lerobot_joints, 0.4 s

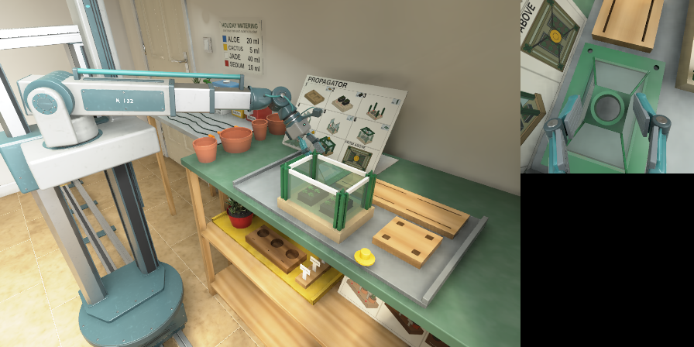R joints -63 83 97 98 -32 -57 -124, 487 622 890, 60 20 -77, 31 -95 0, 64. Torso joints 656. Base. Camera 1058 -111 1343, -67 56 -49, 66 75 -4
{"j1.pos": -62.6, "j2.pos": 82.9, "j3.pos": 97.0, "j4.pos": 98.1, "j5.pos": -32.1, "j6.pos": -56.9, "j7.pos": -124.0, "grip.pos": 67, "t1.pos": 656.5, "forward.pos": 0.0, "left.pos": 0.0, "turn_left.pos": 0.0}

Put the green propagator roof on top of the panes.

{"j1.pos": -62.6, "j2.pos": 82.9, "j3.pos": 97.0, "j4.pos": 98.1, "j5.pos": -32.1, "j6.pos": -56.9, "j7.pos": -124.0, "grip.pos": 19, "t1.pos": 656.5, "forward.pos": -0.1, "left.pos": 0.0, "turn_left.pos": 0.0}
